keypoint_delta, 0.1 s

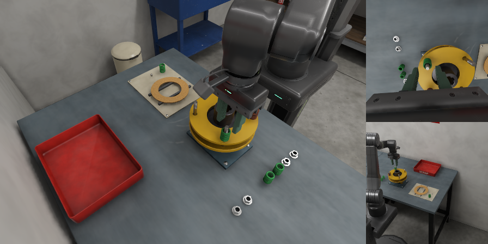R 102 397 334, 0 100 0, -65 0 76, 37. Base. Camera 581, -1 77 64, 100 1 0

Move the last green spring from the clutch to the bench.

R498533500498501502498500502 B500500500
